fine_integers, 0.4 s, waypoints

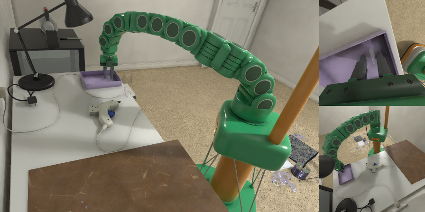R 828 -123 782, 0 -1 -100, -84 -54 0, 28. Camera 265 943 1388, 18 -82 -54, -94 -30 15
82828,-12304,78167,27554,-14956,111,2778

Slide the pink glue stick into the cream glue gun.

80769,-10913,82111,27555,-14956,116,3178
